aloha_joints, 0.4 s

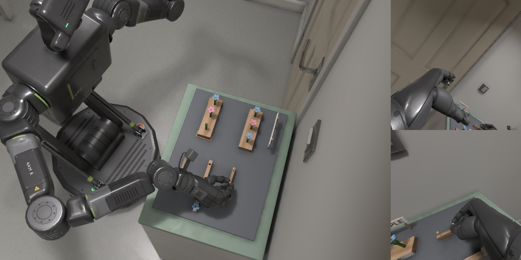R joints 103 36 -97 96 -134 43 -57, 654 -38 60, 29 71 -64, 93 -38 0, 0, tips 15 37 124, 16 55 125, 6 44 71, -10 41 63, -22 40 57. L joints 18 48 79 138 93 -89 84, 286 396 291, 69 -72 -9, -72 -67 -21, 96, tips 15 12 123, 21 -106 124, 4 -106 125, -13 -107 122, -28 -104 102. Torso joints 198. Base. Camera 745 -391 1240, -21 35 -92, 85 53 1
[0.323, 0.838, 1.386, 2.400, 1.618, -1.552, 1.458, 1.00, 0.015, 0.012, 0.123, 0.021, -0.106, 0.124, 0.004, -0.106, 0.125, -0.013, -0.107, 0.122, -0.028, -0.104, 0.102, 1.805, 0.622, -1.689, 1.672, -2.337, 0.758, -1.000, 0.00, 0.015, 0.037, 0.124, 0.016, 0.055, 0.125, 0.006, 0.044, 0.071, -0.010, 0.041, 0.063, -0.022, 0.040, 0.057, 0.198, 0.000, 0.000, 0.000]

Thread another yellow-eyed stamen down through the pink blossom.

[0.324, 0.842, 1.387, 2.399, 1.619, -1.552, 1.461, 1.00, 0.015, 0.012, 0.123, 0.021, -0.106, 0.124, 0.004, -0.106, 0.125, -0.013, -0.107, 0.122, -0.028, -0.104, 0.102, 1.891, 0.614, -1.698, 1.674, -2.243, 0.783, -1.030, 0.00, 0.015, 0.039, 0.124, 0.016, 0.054, 0.125, 0.006, 0.043, 0.071, -0.010, 0.041, 0.063, -0.021, 0.040, 0.057, 0.197, 0.000, 0.000, 0.000]
